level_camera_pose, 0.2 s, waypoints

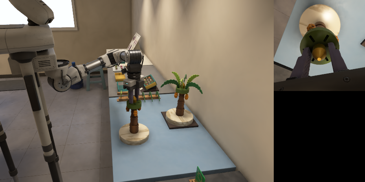R -13 446 874, -1 100 0, 61 1 79, 35. Base. Camera 674, 0 41 91, 100 0 0
R497612469499600500561501579035 B500500500

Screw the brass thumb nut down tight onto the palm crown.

R497612469499600500560501580040
